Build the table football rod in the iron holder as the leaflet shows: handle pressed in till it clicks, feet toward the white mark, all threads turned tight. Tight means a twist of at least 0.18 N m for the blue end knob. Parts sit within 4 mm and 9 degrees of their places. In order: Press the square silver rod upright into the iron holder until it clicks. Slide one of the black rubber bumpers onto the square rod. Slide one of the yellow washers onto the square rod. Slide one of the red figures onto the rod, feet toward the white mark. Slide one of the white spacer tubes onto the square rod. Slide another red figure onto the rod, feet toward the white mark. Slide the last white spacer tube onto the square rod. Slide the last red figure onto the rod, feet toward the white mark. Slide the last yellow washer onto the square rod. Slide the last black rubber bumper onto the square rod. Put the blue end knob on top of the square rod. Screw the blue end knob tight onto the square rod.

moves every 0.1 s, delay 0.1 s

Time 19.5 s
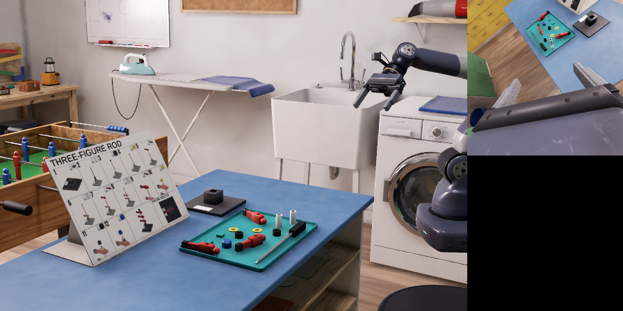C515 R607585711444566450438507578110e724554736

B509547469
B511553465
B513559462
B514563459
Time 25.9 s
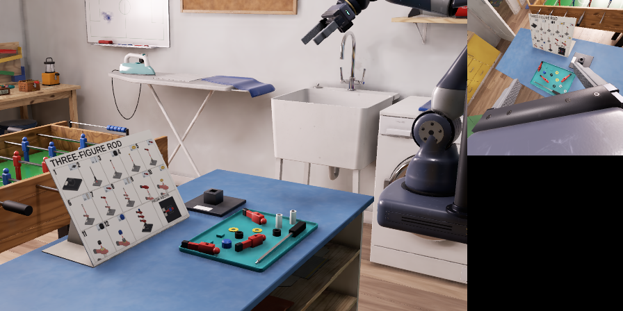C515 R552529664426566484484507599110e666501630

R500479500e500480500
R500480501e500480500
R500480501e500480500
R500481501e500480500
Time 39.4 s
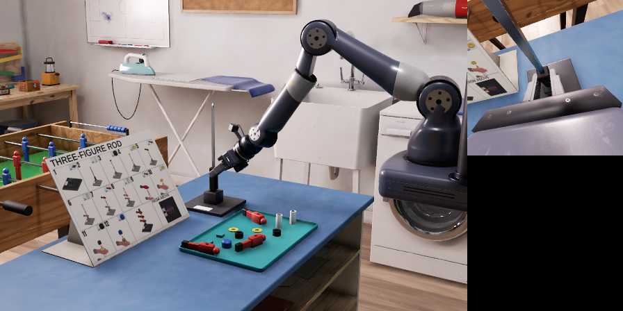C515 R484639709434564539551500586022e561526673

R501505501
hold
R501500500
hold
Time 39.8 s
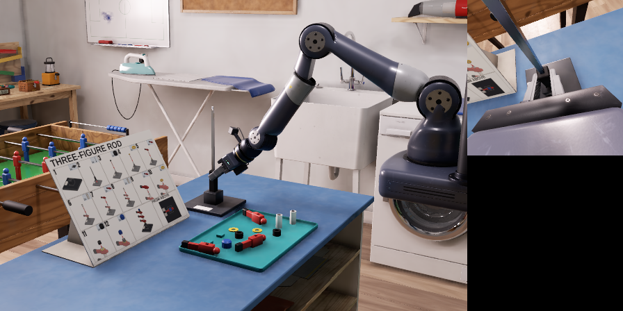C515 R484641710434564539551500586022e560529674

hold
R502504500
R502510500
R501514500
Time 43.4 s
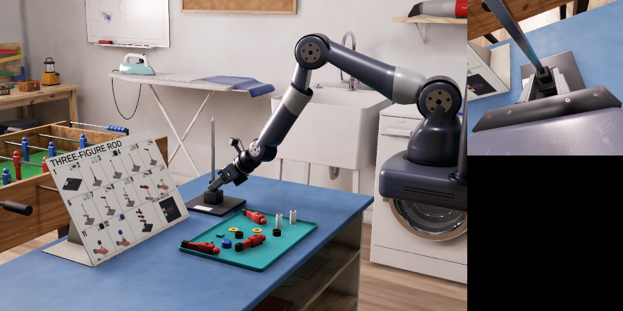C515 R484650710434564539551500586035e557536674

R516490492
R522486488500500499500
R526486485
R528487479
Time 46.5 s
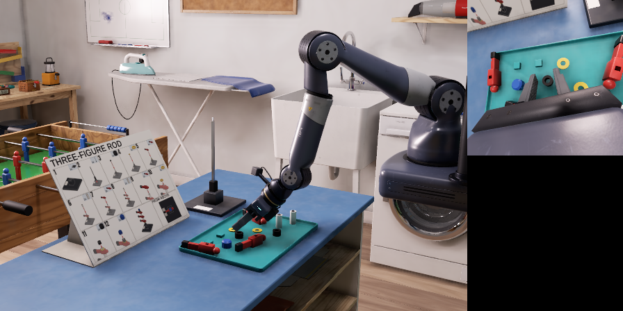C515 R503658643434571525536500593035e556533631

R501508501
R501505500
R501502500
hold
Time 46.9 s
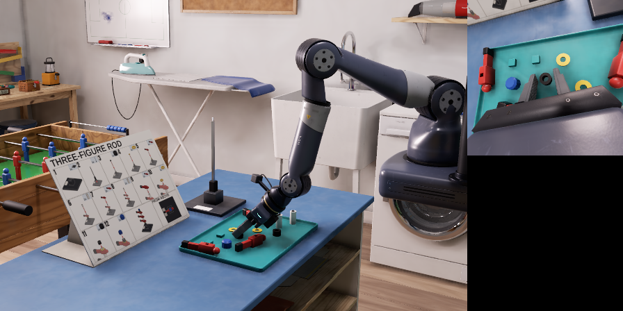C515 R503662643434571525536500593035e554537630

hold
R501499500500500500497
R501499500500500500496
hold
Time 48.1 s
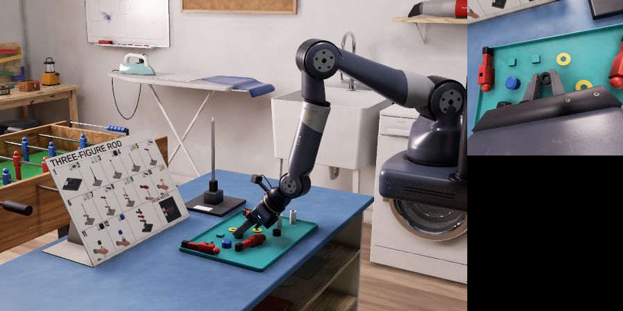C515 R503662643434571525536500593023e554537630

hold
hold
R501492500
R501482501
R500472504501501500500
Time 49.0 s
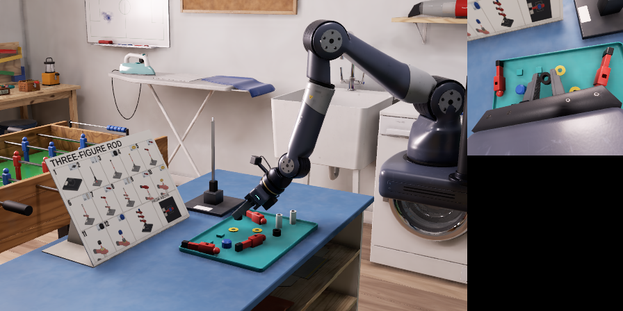C515 R502647647435570529539498592023e559523633

R493461535505509499500
R492462538504510500500
R492462538504510500500
R492463537502509499500
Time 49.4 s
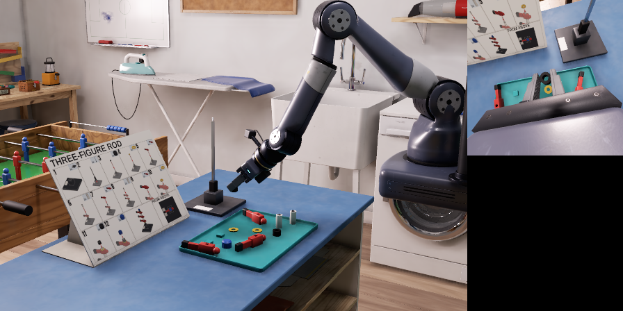C515 R499631661440569541550491586023e566512640

R492462537501509500500
R492461537500509500500
R493462536499508500500
R492462536498508501500
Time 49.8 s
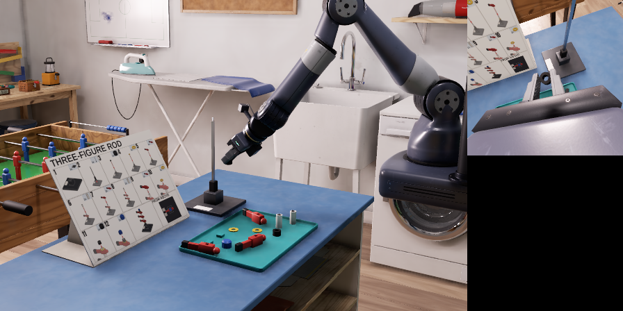C515 R495615677447568550561489579023e572503647

R492463535497507501500
R492465533497506502500
R494468529497504502500
R495472525497503502500
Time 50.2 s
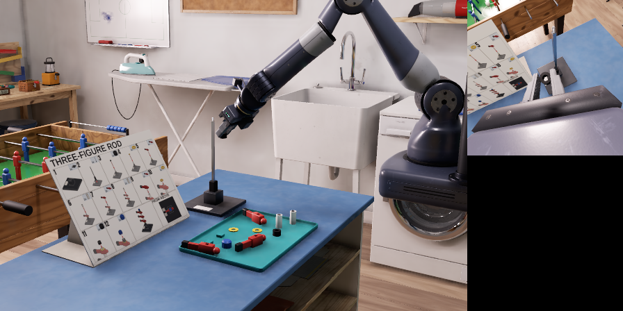C515 R491599692451570553569494572023e579498654

R495477521497502502500
R497483515498502502500
R498488511
R499492507499500501500
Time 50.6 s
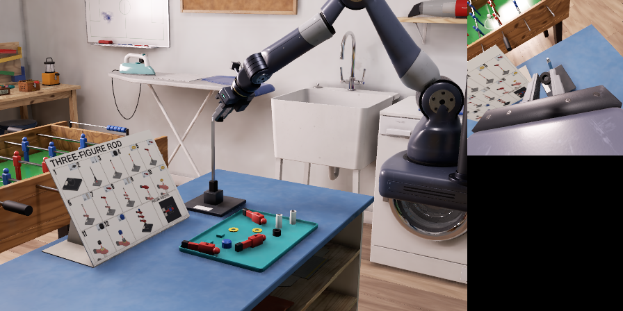C515 R489589701451571551572499570023e582495658

R500495505
R501497503
hold
hold
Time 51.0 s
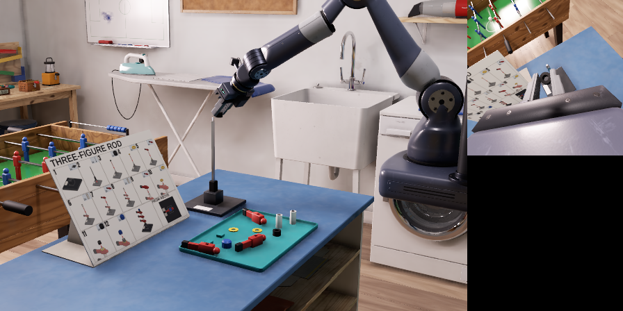C515 R488587703451571551572500570023e583494659

hold
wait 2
R498499505
R495499510
R493500513
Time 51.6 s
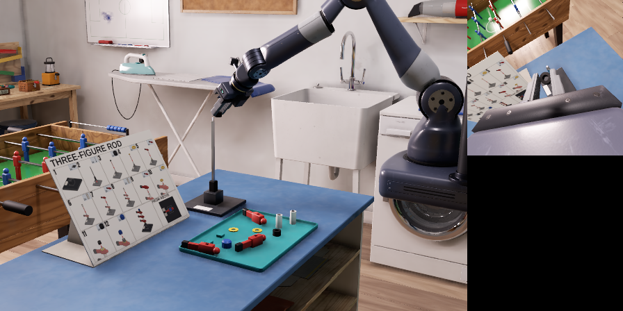C515 R487587704451571551572500570023e583495659

R492500514500500500500
R494502513
R496504509
R498504504
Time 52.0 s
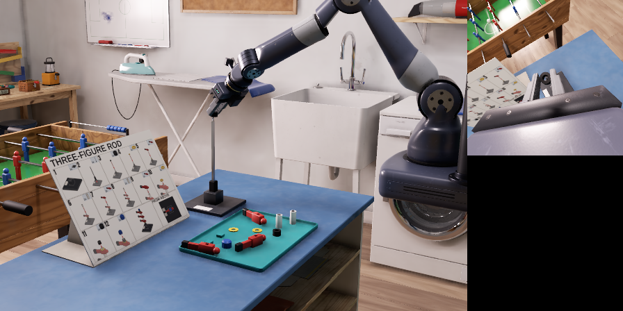C515 R484588710451571551572500570023e580498662

R501506501
R502507500
R502507500
R501505500500500500500
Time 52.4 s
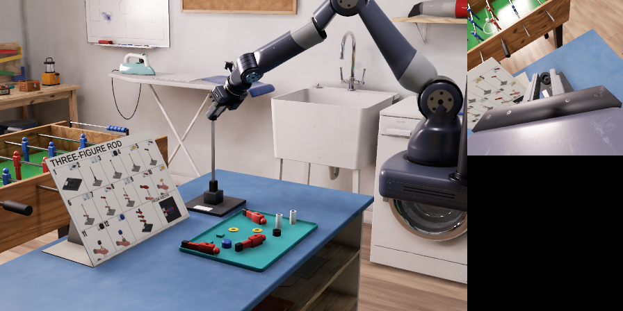C515 R484592710451571551572500570023e578499663

R501504500
hold
hold
hold
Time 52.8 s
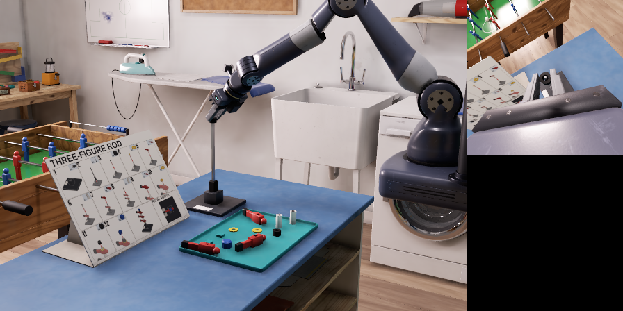C515 R483593710451571551572500570023e577500663

R502503500
R502511501
R501520501
R501526500
R501529500
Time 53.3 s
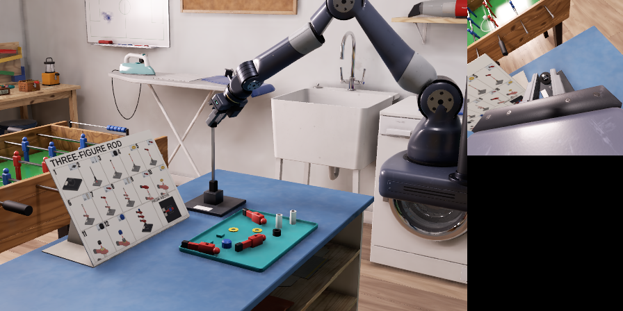C515 R484598711451571551572499570024e575503664

R501530500
R501529500500500500500
R502529500
R502528500
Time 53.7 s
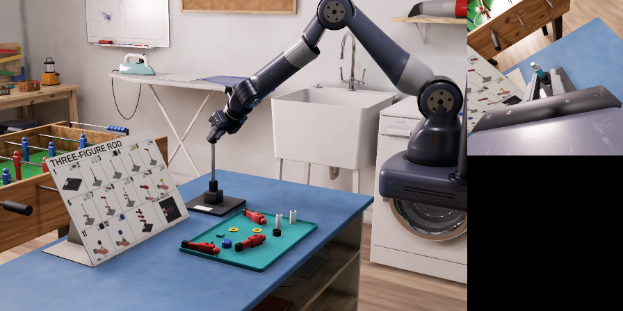C515 R483611710451571551572499570024e570509665

R501530500
R501530500
R501529500
R502528500
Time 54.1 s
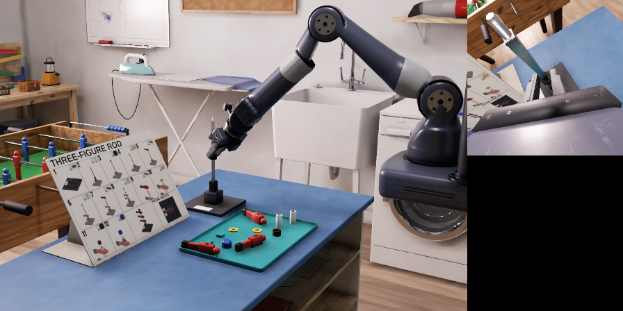C515 R483625710451571551572499570024e564518667

R502527500
R501524500
R501519500
R501512500
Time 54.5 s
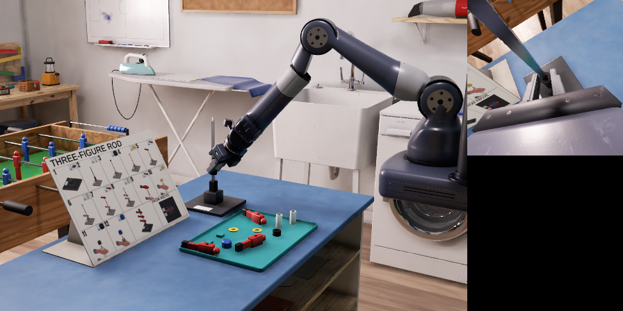C515 R483637710451571551572499570024e560526668

R502507500
R502504500
hold
R501500500
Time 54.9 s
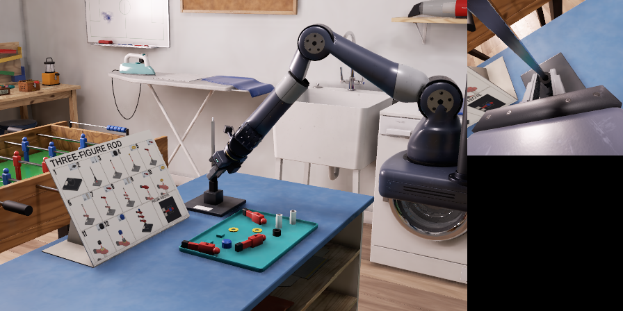C515 R484641710451571551572499570024e558529668

hold
hold
R501499500500500500513
hold
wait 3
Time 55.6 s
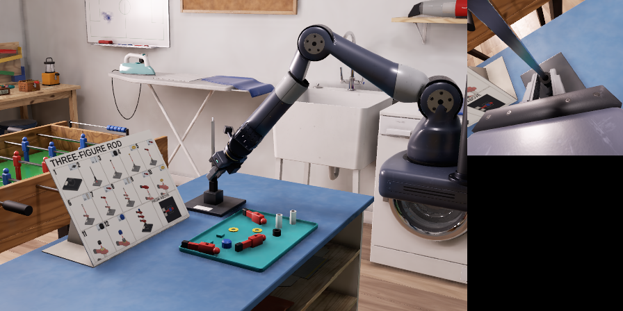C515 R484641710451571551572499570024e558530668

hold
hold
hold
hold
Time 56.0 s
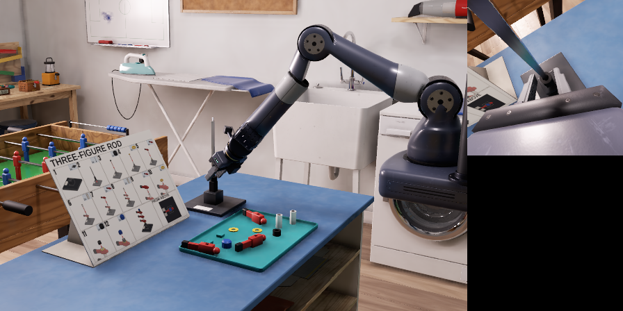C515 R484641710451571551572499570037e558530668

hold
R507496495
R513492489
R517488483500500499500
R521487479
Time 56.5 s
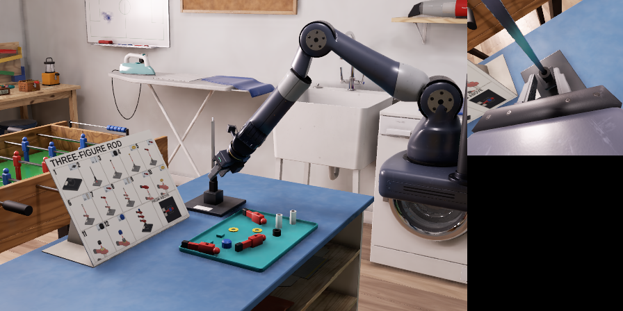C515 R487639707451571551572499570037e559527667

R523489474
R522492470500500500506
R517500464500498500500
R513509458500496500500
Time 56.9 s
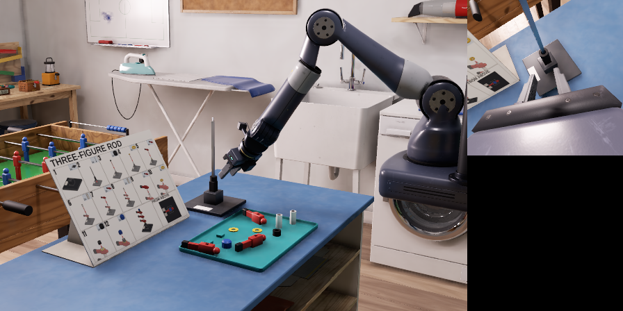C515 R496635695451571551571499570037e562519660

R508517454499495499500
R505521453499495499500
R503522455500495500500
R503520459500495501500
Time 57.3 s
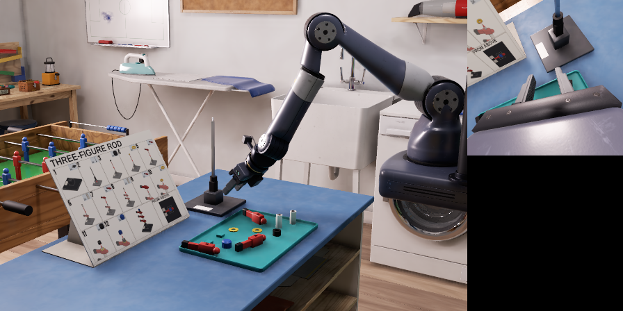C515 R498643675449572547566498575043e560521649

R502516466500496501500
R502513472500497501500
R502509478499497501500
R502506485
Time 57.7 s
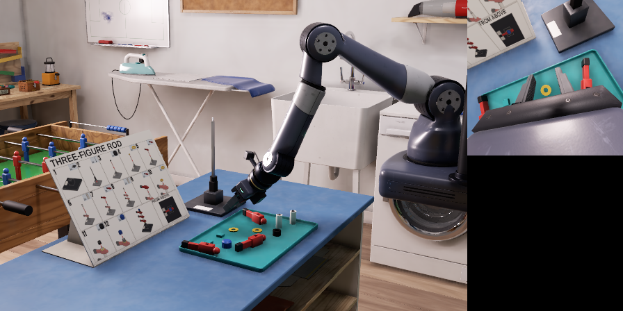C515 R499650661445571544562499579043e557527638

R501504491500499500500
R501503495500499500500
R501501498
hold
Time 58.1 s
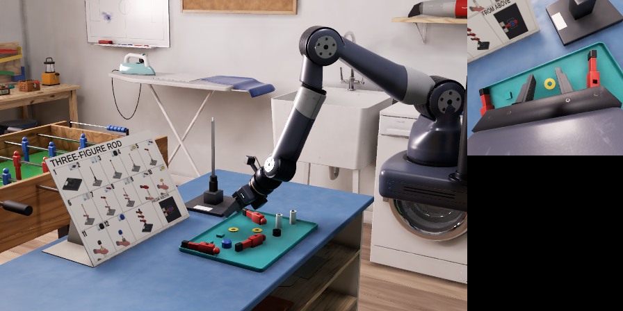C515 R499652657444571543560499580043e556529635

R501499500
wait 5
R501505500
R501512500500500501500
R501517501
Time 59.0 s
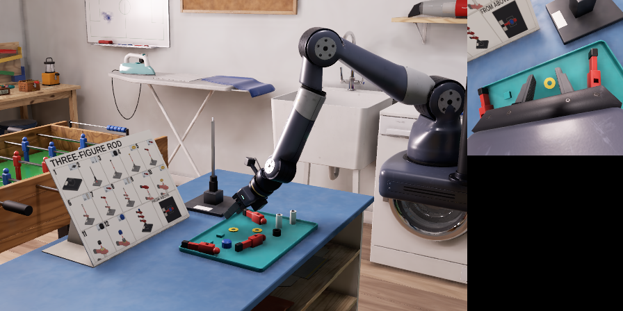C515 R499654657444571543560500580043e556530635

R501518501
R501516500500499500500
R501512500
R501508501
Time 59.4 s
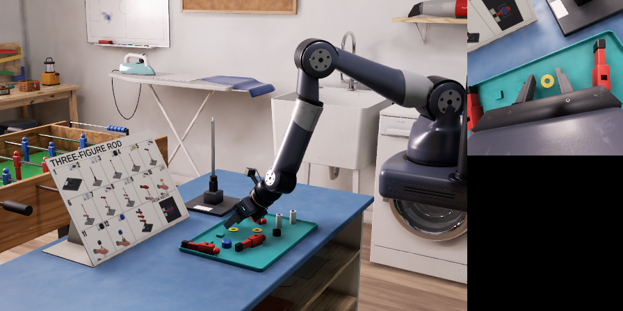C515 R499661657443571542560500580043e553537635

R501505501
hold
hold
hold
R501499500500500501479
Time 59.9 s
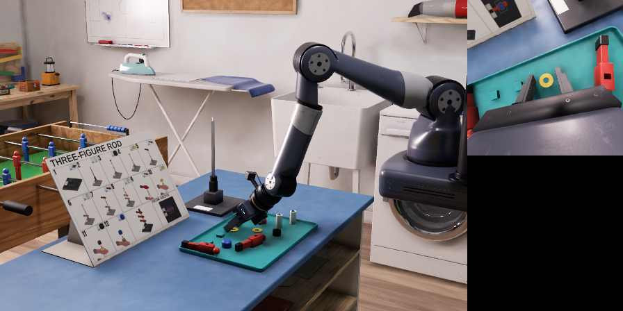C515 R499663657443571542560500580043e553540635

hold
R502499500500500500500
hold
hold
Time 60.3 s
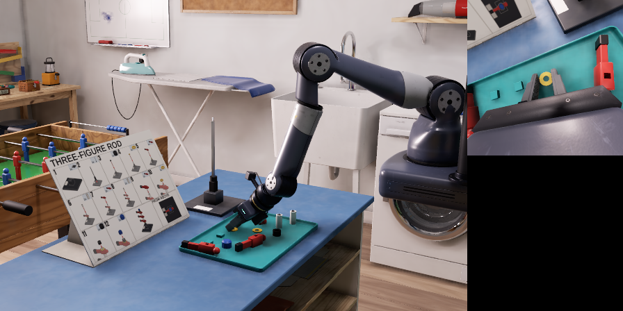C515 R499663657443570542560500580026e553540635

hold
R501500500500500500494
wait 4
R501491501
R500481501
R500470504
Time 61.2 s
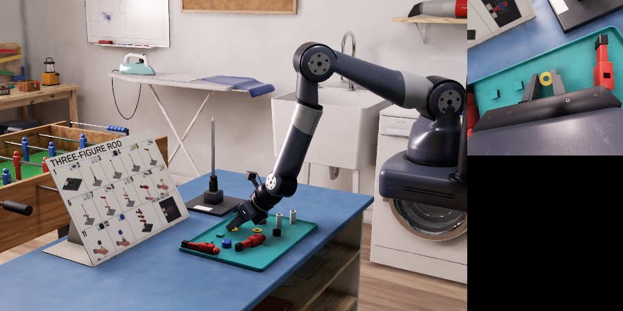C515 R499662657443570542560500580026e553539635

R499463508501501499500
R498459514502503499500
R497458520502504499500
R496457527502504499500
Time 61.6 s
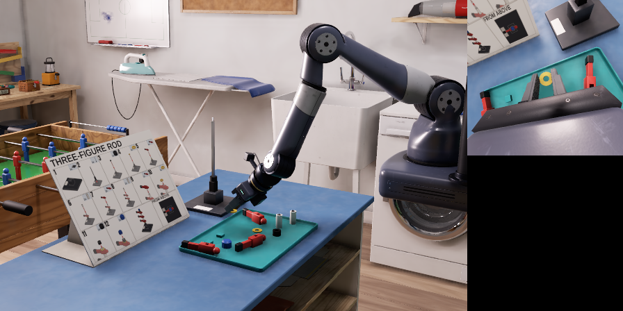C515 R498648660445570544561498579026e558526637

R494457532502505498500
R494457534502505498500
R494457533501505499500
R494457533500504500500
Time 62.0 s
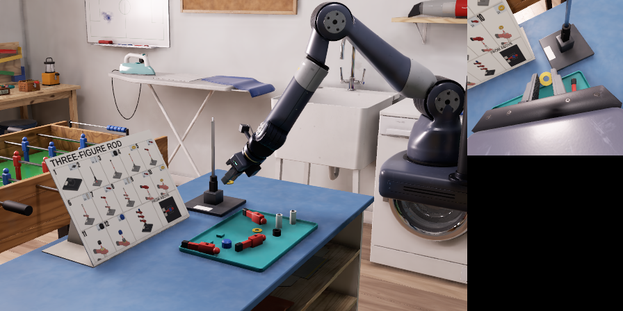C515 R496629673450571550566495575026e565513645

R493457532500504500500
R494458532499503501500
R494458532499502501500
R494459531499502502500
